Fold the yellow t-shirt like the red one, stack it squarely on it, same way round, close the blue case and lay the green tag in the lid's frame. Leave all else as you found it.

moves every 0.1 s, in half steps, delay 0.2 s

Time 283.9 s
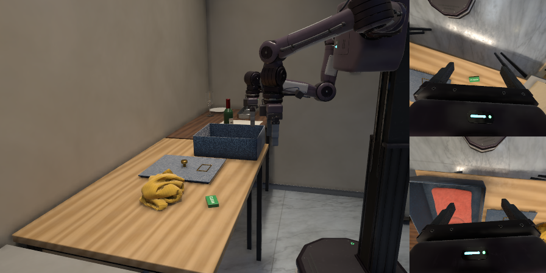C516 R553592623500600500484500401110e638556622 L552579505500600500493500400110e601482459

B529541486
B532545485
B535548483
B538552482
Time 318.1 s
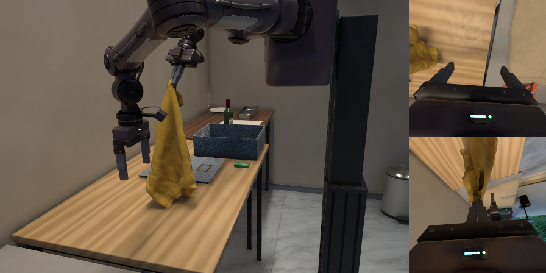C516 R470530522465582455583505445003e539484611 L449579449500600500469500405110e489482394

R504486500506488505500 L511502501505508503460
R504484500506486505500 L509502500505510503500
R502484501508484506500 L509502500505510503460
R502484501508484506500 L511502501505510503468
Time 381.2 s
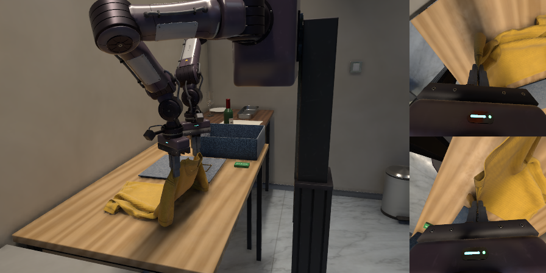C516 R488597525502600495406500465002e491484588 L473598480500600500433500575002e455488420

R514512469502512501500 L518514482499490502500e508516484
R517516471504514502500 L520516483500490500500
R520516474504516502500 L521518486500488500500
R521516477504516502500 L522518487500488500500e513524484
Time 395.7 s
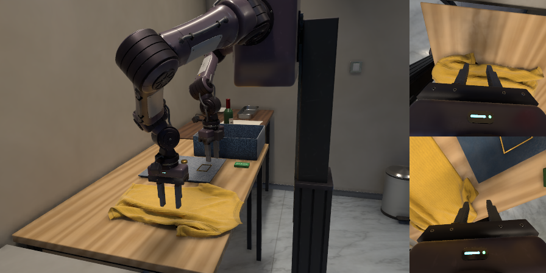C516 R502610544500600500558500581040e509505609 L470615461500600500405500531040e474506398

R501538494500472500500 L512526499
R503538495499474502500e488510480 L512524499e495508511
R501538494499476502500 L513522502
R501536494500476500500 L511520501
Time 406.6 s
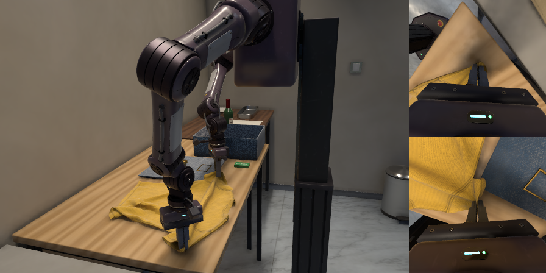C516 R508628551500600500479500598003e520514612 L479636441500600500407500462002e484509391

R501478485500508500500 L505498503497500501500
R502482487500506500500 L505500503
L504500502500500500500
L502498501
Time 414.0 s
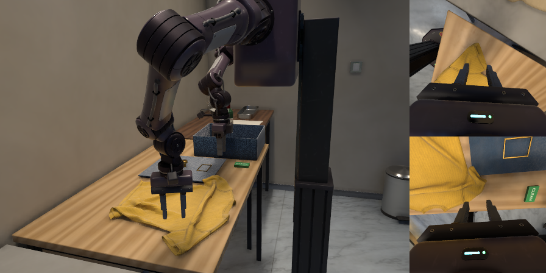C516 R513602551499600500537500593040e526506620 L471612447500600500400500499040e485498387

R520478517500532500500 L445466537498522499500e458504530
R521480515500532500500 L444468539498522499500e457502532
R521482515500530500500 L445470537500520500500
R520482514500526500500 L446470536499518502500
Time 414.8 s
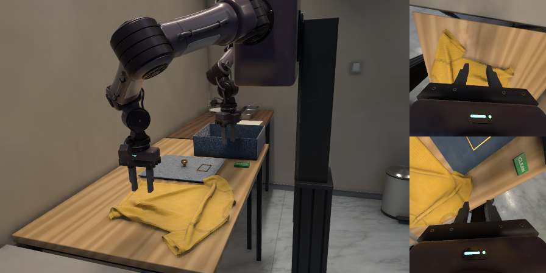C516 R521594557499600500573501568040e538502626 L447599462500600500404500529040e470499399

R503498499
hold
L503500499
R502500501
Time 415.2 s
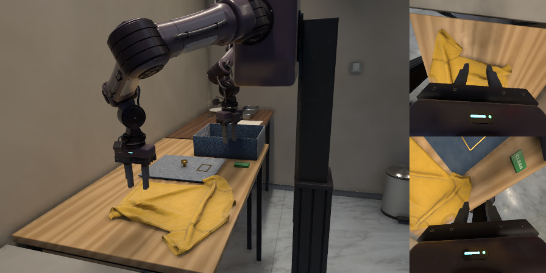C516 R521593557499600500574501567040e538502626 L446598463500600500405500531040e470499400

hold
L503500499
hold
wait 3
R502498501e496504500 L502498501e497506501
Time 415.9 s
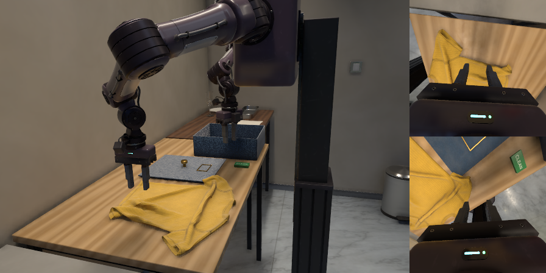C516 R521593557499600500574501567040e538502626 L446599463500600500405500531040e470499400

Re493510501 Le499514497
Re495514502 Le502518496
Re495516502 Le502518496
R503500499e495516502 Le499518497
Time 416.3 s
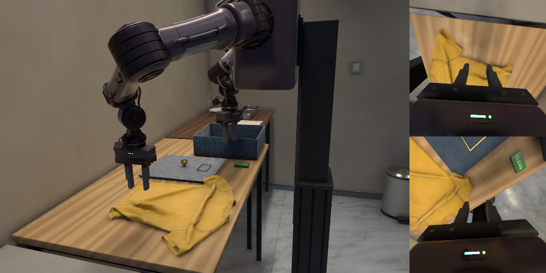C516 R521593557499600500574501567040e538504626 L446599463500600500405500531040e470502399

Re496512500
hold
hold
hold
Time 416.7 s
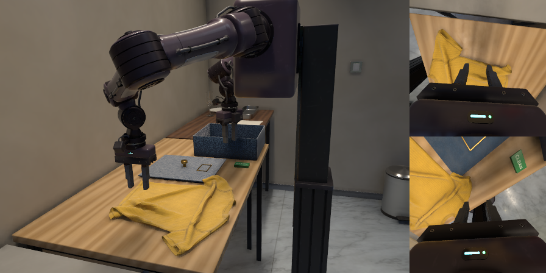C516 R521593557499600500574501567040e537506627 L446598463500600500405500531040e470504398

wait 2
R497502480500494500540e460502486 L495504506
R489504459500488500540e418500467 L486508511
R483508449501486498540e398494453 L478510513
R481510444501486498540e397488443 L475512514
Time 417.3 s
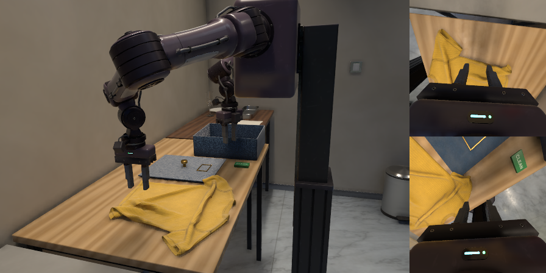C516 R521594554499600500572501569040e528506623 L445599464500600500405500531040e469505400

R483514440500484500540e405490436 L478512518
R484516438500482500540e411488428 L478512518
R483518436500480500531e421494422 L474512520
R483522436500480500500e439508426 L473514522
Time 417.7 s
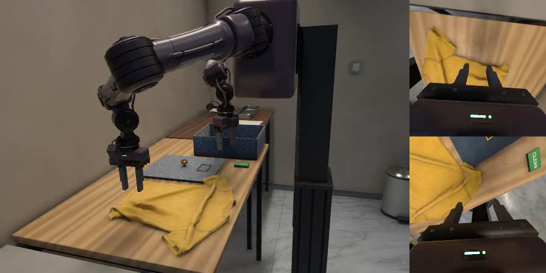C516 R516597542500600500563500577083e506504608 L439602468500600500405500531040e466507405

R482526433498480499500 L470514523
R481528432498478499500 L470514523
R482530435499482502500 L470514523
R484534438499486502500 L470514523
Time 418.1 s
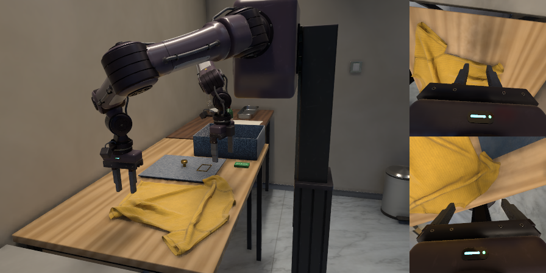C516 R512602527501600500550499586110e495508592 L432606472500600500405500531040e462509411

R485538441500488500500 L470512523
R486542444500490500500 L470512523
R489544447499490502500 L473512522
R490544450499490502500 L474512520
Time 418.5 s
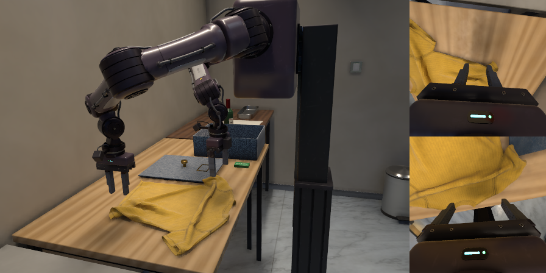C516 R507610513501600501541499591110e491515577 L425609477500600500405500531040e458511419

R491542455499492502500 L477512520
R493540461497492501500e506530465 L478510518
R493538465498492499500 L481508515
R494534472500494500500 L484506514
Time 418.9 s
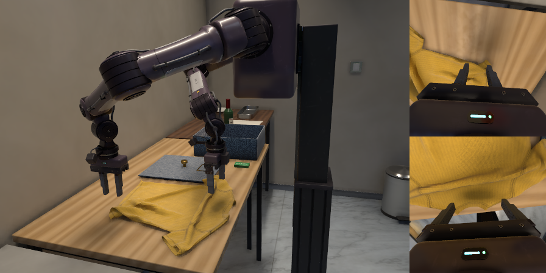C516 R505620502500600501534499594110e491522567 L419612481500600500405500531040e456513426

R497518483
hold
L502498501
hold
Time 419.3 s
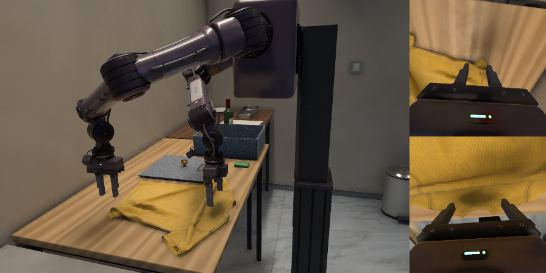C516 R503626497501600501531499595110e491525562 L416614483500600500405500531040e455514428

hold
hold
R502500501
L504496500
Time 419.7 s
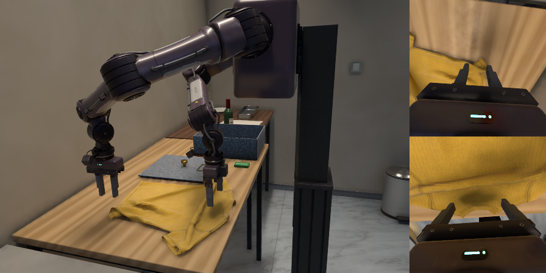C516 R503626497501600500531499595110e491524562 L416614483500600500405500531040e455514429

hold
hold
hold
R504500502 L502498505500510500510
R504502502 L503498508500518500500
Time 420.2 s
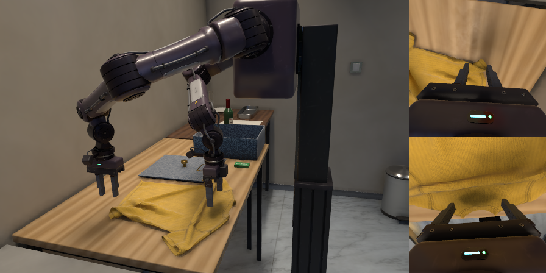C516 R503626497501600500531499595110e491525562 L416614483500600500405500531040e455514428

R504504502 L504498511500522500500
R502504501 L504498511500524500500
R503504499 L504500511500526500500
R504504500 L502500510500528500500
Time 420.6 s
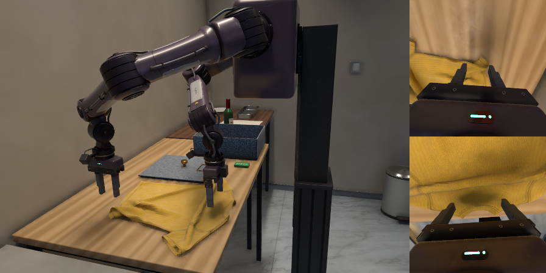C516 R503627497501600500531499595110e492525562 L416614485500600500411500545050e455513430

R504504500 L502500510500528500500
R504504502 L503502513500530500500
R504504502 L503502513500532500500
R504506502 L503502513500532500500
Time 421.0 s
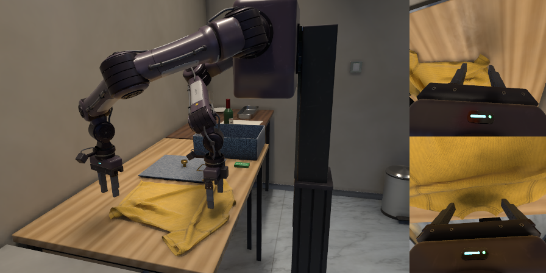C516 R504628497501600500531499595110e492526562 L416614487500600500423500564050e454513433

R503506499 L504504511500534500500
R503506499499500502500 L504506511500536500500
R504506500 L504506511501536503500
R504506502 L504506511501536503500
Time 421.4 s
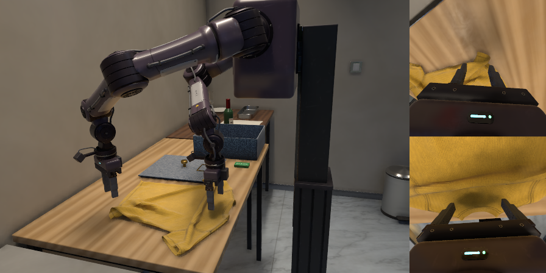C516 R504630497500600500531500595110e492526561 L416616490501600500443500582050e453512435

R502506501 L504506511500536500500
R504506502 L504506511500538500500
R504506500 L504508509500538500500e494490521
R504506500 L503508508500536500500e495494522
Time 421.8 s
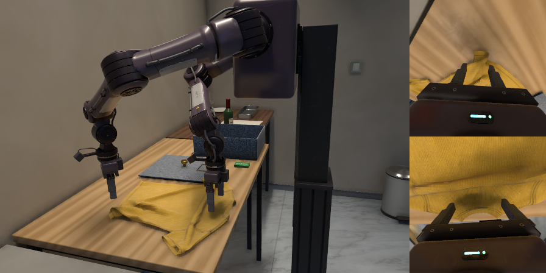C516 R504631497500600500531500595110e493527561 L416618492500600501468500595050e453512438

R504504500 L503508508500536500500
R503504499 L505510507500536500500
R503506499 L505510507499532502500
R504506502 L504510506499528502500
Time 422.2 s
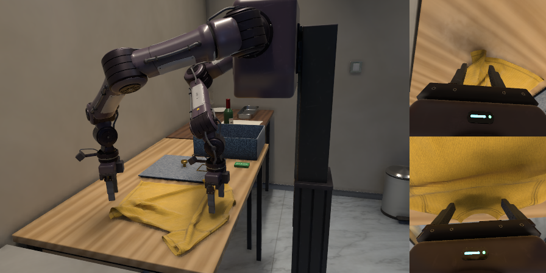C516 R505633497500600500531500595110e493528561 L416620493501600500496500600050e452511441

R504506502 L503514504500522500500
R504506502e507514508 L504516504500516500500
R503504499e512518513 L504520504500514500500
R502504501e510516512 L504520504500512500500
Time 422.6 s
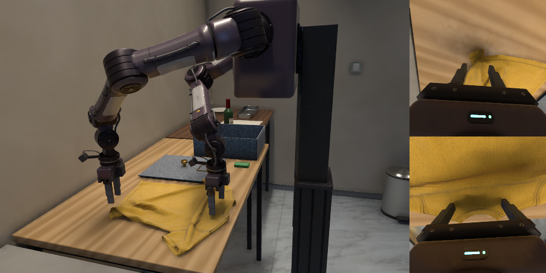C516 R505634497500600500531500595110e494530561 L417623494500600500513500599050e452512444

R504506502 L504520504500512500500
R504506502 L505522503500512500500
R503504499 L504520502502512501500
L502520501501510503500
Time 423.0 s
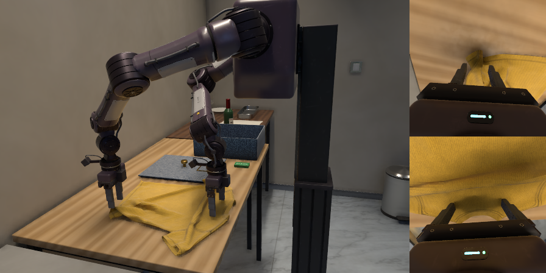C516 R505636497500600500531500595110e496532562 L417629495501600500523500597050e452514447

R504502500 L503518504499510502500
R504502502 L504516502500510500500
L504508502
R502500501
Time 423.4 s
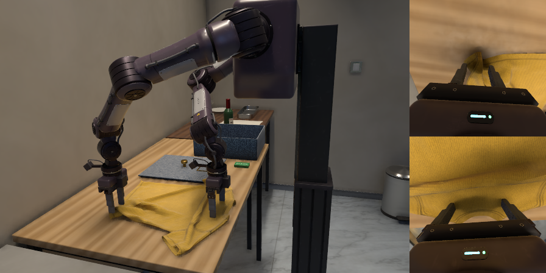C516 R505636496500600500531500595110e496533562 L417633495500600500531499595050e453517449

hold
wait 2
R502500501
R502502501
R502502501
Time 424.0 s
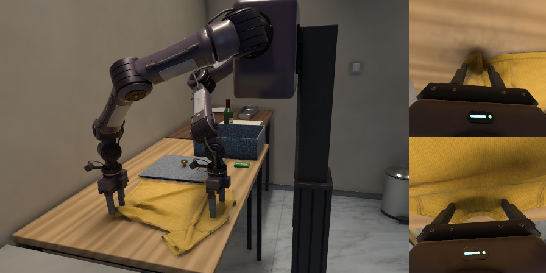C516 R505636496500600500531500595110e496533562 L417633495500600501531499595050e453517449

R502502501
hold
hold
hold
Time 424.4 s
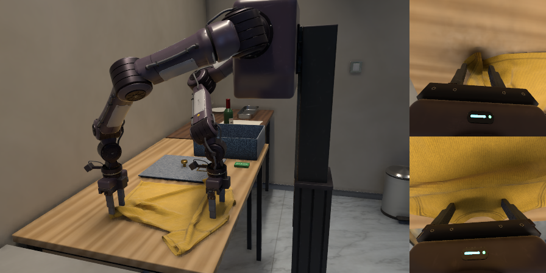C516 R505637496500600500531500595110e496533562 L417633496500600501531499595050e453517449

R504500502
R509502500
R512502499
R513502497
R515502496
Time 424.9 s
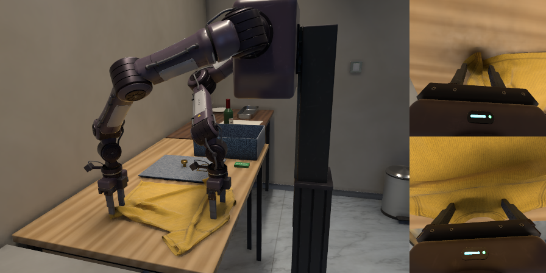C516 R506638496500600500531500595110e496533561 L417633496500600501531499595050e453517449

R515502496
R518502496
R520502497
R520502497
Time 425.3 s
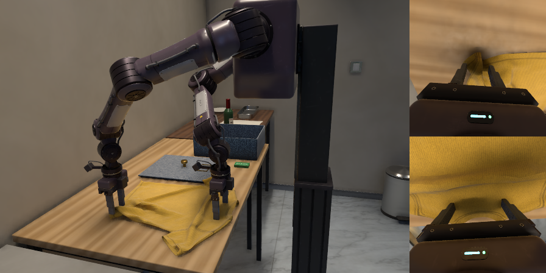C516 R509638495500600500531500595110e497534560 L417633495500600501531499595050e453517449

R518500496
R518502496
R518502496
R518500496
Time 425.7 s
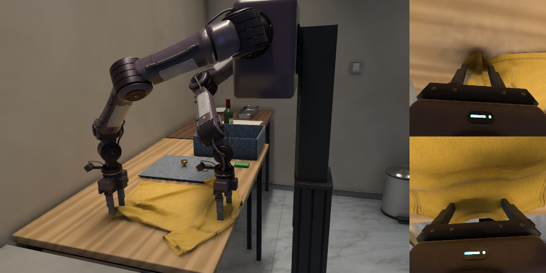C516 R512638494500600500531500595110e498536559 L417633495500600501531499595050e453517449

R517502497
R514502498
R513502497
R510502498
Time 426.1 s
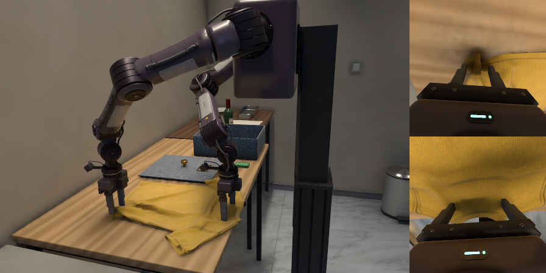C516 R515638493500600500531500595110e498537559 L417633495500600501531499595050e453517449

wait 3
L503498499500500500460
L503498499500500500460
L502498501500500500460
L504498502
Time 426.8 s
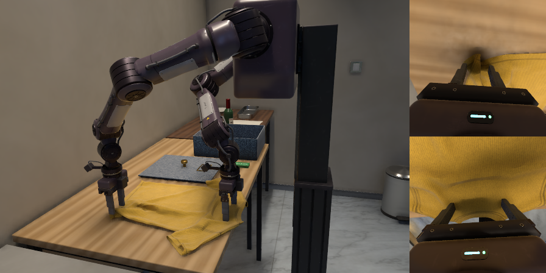C516 R516638493500600500531500595110e499537558 L417633495500600501531499595050e453517449

hold
R504502502
hold
L503498499499500502460
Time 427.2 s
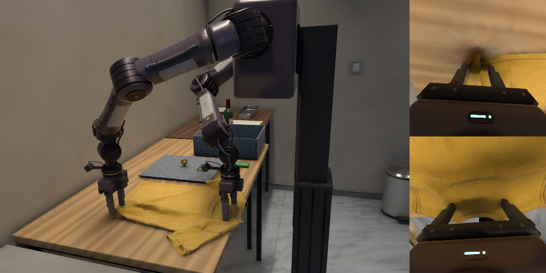C516 R516638493500600500531500595110e499537558 L417633496501600501531499595045e453517449

L503498499499500502470
L502496501
hold
hold
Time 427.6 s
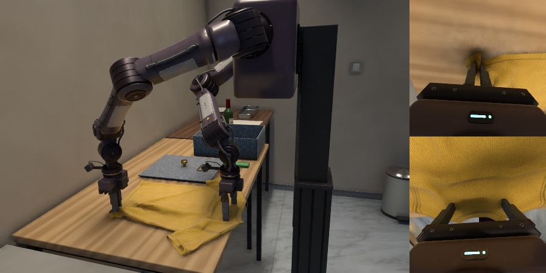C516 R516638493500600500531500595110e499537558 L417633495500600500531500595010e453517449

hold
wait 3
L504490500
L504482500
L503478499
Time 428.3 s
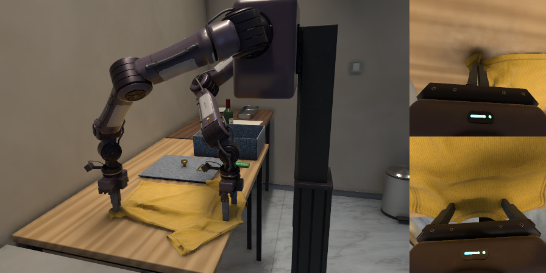C516 R516638493500600500531500595110e499537558 L417633495500600500531500595002e453516449

L501478498
L501478498
L502478496
L503478495
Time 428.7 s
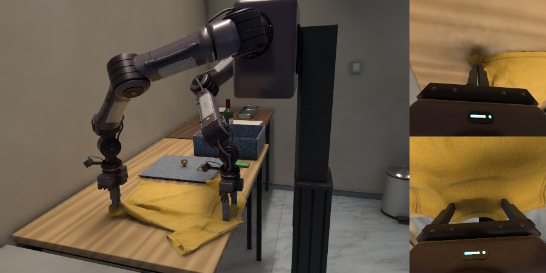C516 R516638493500600500531500595110e499537558 L417628495500600501531500595002e452514446

L501480494
L499484493
L499488493
L500492491
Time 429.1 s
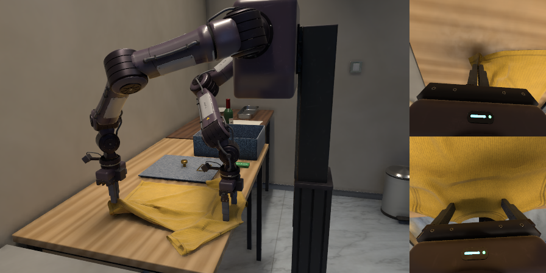C516 R516638493500600500531500595110e499537558 L416624493500600501531500595002e452511444

L499496488
L497500483
L494502477
L492506471
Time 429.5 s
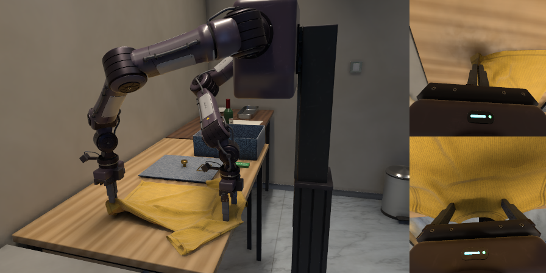C516 R516638493500600500531500595110e499537558 L416624491500600501531500595002e452511442

L493508470
L491508469
L491508469
L493510474
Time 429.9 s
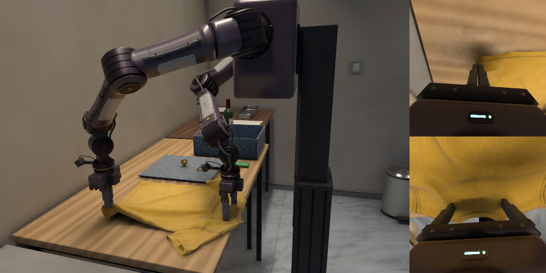C516 R516638493500600500531500595110e499537558 L413626484500600501531500595002e452511438

L495510479
L496510485
L498510490
L501510494
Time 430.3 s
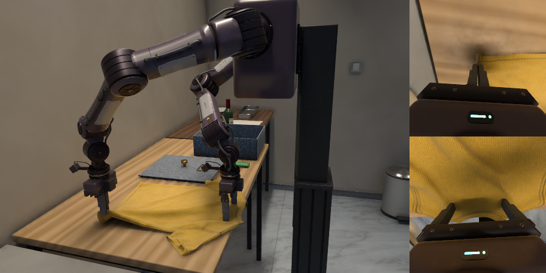C516 R516638493500600500531500595110e499537558 L411628479500600501531499595002e453512437

L502510496
L500512496
L500512496
L503512499
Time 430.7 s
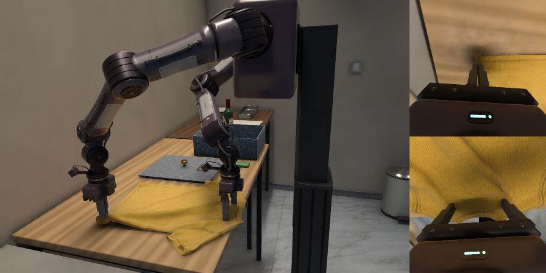C516 R516638493500600500531500595110e499537558 L411631478500600500531500595002e453514438

L503512499
L503512499
L503510499
hold
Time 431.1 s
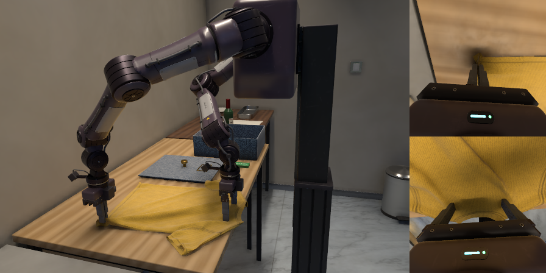C516 R516638493500600500531500595110e499537558 L411635477500600501531499595002e454516439

L502500501
hold
hold
L511498501
L519500503
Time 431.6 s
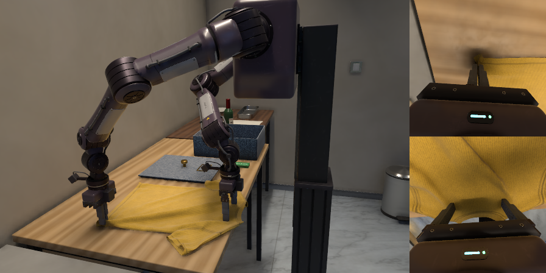C516 R516638493500600500531500595110e499537558 L411636477500600501531499595002e454517440

L514500503
hold
hold
L504498502500500500538
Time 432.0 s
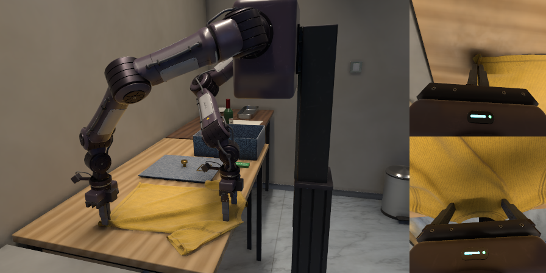C516 R516638493500600500531500595110e499537558 L413636477500600501531500595002e454517438

hold
hold
hold
hold
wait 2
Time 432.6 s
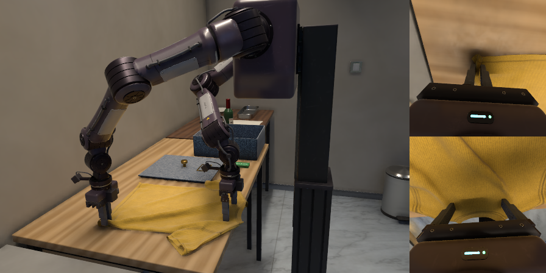C516 R516638493500600500531500595110e499537558 L413636478500600501531499595026e454517438

hold
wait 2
R504494502498500499490 L502490501e495492509
R504488502498500499490e504504513 L503484499
R501482503500500500490 L502480501
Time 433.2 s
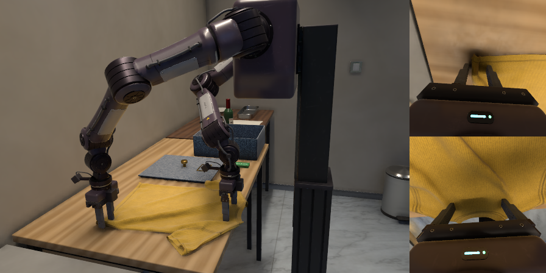C516 R516638493500600500531500595110e498537559 L413636478500600501531499595040e454516438

R502480501 L504480500
R502478501499500502460 L502476501
R502476501499500502460 L502476501
R501476503502500501460 L502476501
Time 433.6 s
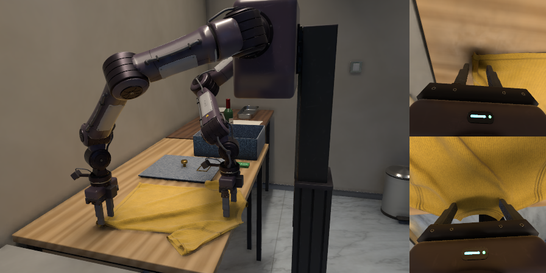C516 R516634493500600499531500595100e498537560 L413632478500600501531500595040e453513436

R503476504500500500464 L504474502
R504476502500500500500 L502470501
R504474502 L503470499
R504474502500502500500 L502468501
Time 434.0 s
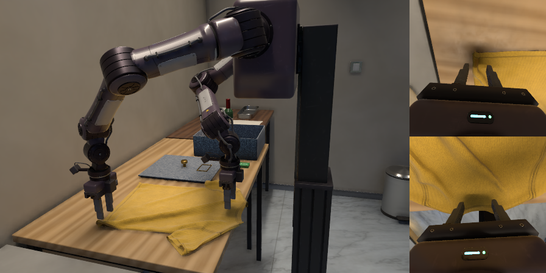C516 R516629493500600499531501595051e497535561 L413626478500600501531499595040e453509434

R503474504500504500500 L504468502
R503474508500512500500 L505468503498500499500
R504474515500518500500e489482512 L504466504
R504474527500520500500e483468516 L505464507
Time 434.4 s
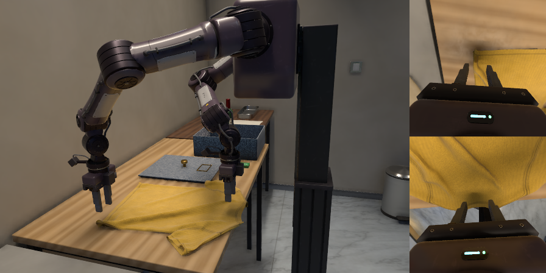C516 R516623494500600499533501594050e496533562 L413620477500600500531500595040e452506431

R506474537500520500500e479458523 L504464509
R509476545500520500500e478452529 L505464512
R509476554500520500500e486456540 L508464515
R510476564501522498500e498468557 L510462516
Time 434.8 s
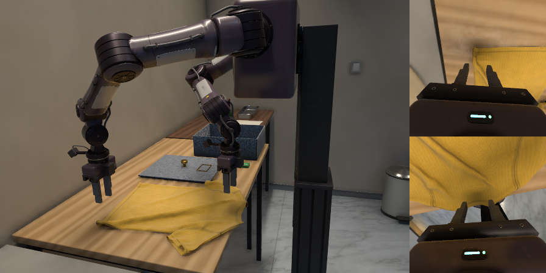C516 R517617500500600499548501588050e492525567 L413613479500600500531500595040e452502430

R511476571501522498500 L509462518
R511476575500520500500 L509464518
R511478580500518500500 L512464522
R513480585500518500500 L512464522
